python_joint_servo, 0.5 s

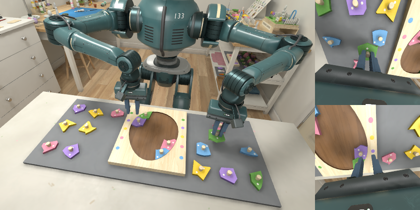R joints 93 25 -99 103 -89 82 -112, 423 -60 84, 0 -1 -100, 16 -99 0, 24. L joints 90 55 -96 103 -91 84 -140, 460 266 81, 0 -1 -100, -13 -99 1, 12. Torso joints 307. Base. Camera 885 113 529, -75 -12 -65, -19 98 4
right.servo_j([1.621, 0.443, -1.727, 1.792, -1.553, 1.436, -1.955])
right.gripper.move(0.024)
left.servo_j([1.567, 0.967, -1.669, 1.790, -1.592, 1.468, -2.451])
left.gripper.move(0.012)
torso.move(0.307)
base.move(0.000, 0.000, 0.000)

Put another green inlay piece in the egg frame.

right.servo_j([1.685, 0.726, -1.777, 1.953, -1.537, 1.427, -1.135])
left.servo_j([1.579, 0.653, -1.654, 1.946, -1.585, 1.496, -2.038])
left.gripper.move(0.000)
torso.move(0.302)
